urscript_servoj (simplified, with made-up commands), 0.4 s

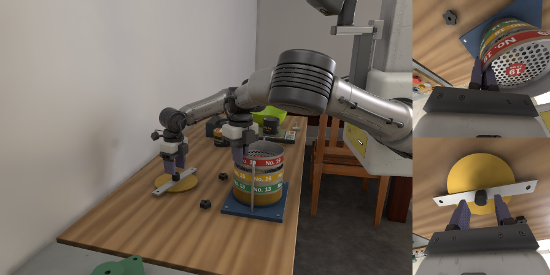R joints 92 -6 -110 37 -73 80 -116, 673 22 64, 0 0 -100, -39 -92 0, 50. L joints 119 35 -117 117 107 -72 24, 445 139 160, 0 0 -100, -76 -65 0, 5. Torso joints 223. Base. Camera 408 1016 524, 14 -93 -33, -99 -15 -2
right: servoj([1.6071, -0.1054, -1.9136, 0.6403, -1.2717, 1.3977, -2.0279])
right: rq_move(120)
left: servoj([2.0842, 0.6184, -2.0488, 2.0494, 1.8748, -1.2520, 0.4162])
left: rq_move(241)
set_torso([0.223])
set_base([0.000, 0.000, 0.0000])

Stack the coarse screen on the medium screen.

right: servoj([1.5594, -0.1177, -1.9236, 0.6098, -1.2889, 1.3647, -2.0407])
right: rq_move(229)
left: servoj([2.0587, 0.6172, -2.0599, 2.0555, 1.8444, -1.2324, 0.4272])
left: rq_move(255)
